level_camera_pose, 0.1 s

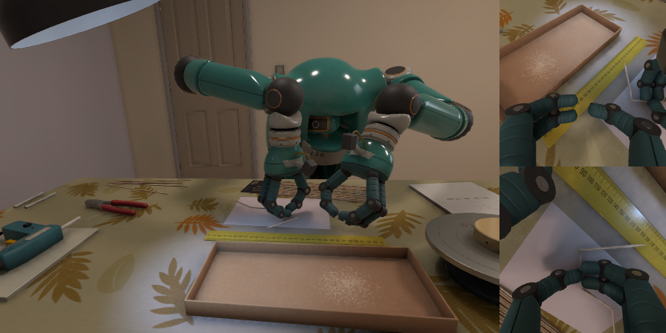R 59 257 546, -1 100 1, -84 -1 -54, 0, tips 0 -9 130, 12 5 131, -12 5 131. L 138 229 453, -53 79 -32, -53 -1 85, 13, tips 0 15 129, 12 -14 131, -12 -14 131. Camera 266, -2 27 96, 100 6 0
R515564386499600501416499446000t500500500i500500500m500500500 L535557363447579468447499585013t500500500i500500500m500500500

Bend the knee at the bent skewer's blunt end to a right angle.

R515566386499600500415499447001t500504497i500496498m500496498 Lt500500499i500500499m500500499
